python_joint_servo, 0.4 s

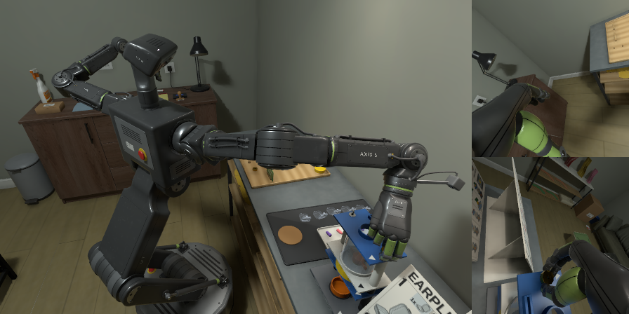R joints 19 114 -44 62 90 -100 118, 120 -769 275, 0 3 -100, -95 -31 -1, 17, tips 14 31 124, 24 63 125, 6 62 125, -10 43 56, -22 42 51. L joints 62 115 -35 112 109 -75 7, 312 482 385, 0 0 -100, -100 0 0, 96, tips 15 12 123, 21 -106 124, 4 -106 125, -13 -107 122, -28 -104 102. Torso joints 394. Base. Camera -416 -793 815, 61 57 -55, 67 -74 -3
right.servo_j([0.327, 1.985, -0.775, 1.075, 1.573, -1.749, 2.052])
right.gripper.move(0.017)
right.move_thumb(0.014, 0.031, 0.124)
right.move_index(0.024, 0.063, 0.125)
right.move_middle(0.006, 0.062, 0.125)
right.move_ring(-0.010, 0.043, 0.056)
right.move_little(-0.022, 0.042, 0.051)
left.servo_j([1.078, 2.008, -0.611, 1.950, 1.897, -1.305, 0.115])
left.gripper.move(0.096)
left.move_thumb(0.015, 0.012, 0.123)
left.move_index(0.021, -0.106, 0.124)
left.move_middle(0.004, -0.106, 0.125)
left.move_ring(-0.013, -0.107, 0.122)
left.move_little(-0.028, -0.104, 0.102)
torso.move(0.394)
base.move(0.000, 0.000, 0.000)

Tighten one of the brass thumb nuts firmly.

right.servo_j([0.379, 2.017, -0.829, 1.138, 1.562, -1.691, 1.997])
right.gripper.move(0.024)
right.move_thumb(0.013, 0.026, 0.124)
right.move_index(0.024, 0.068, 0.125)
right.move_middle(0.007, 0.067, 0.125)
right.move_little(-0.021, 0.042, 0.051)
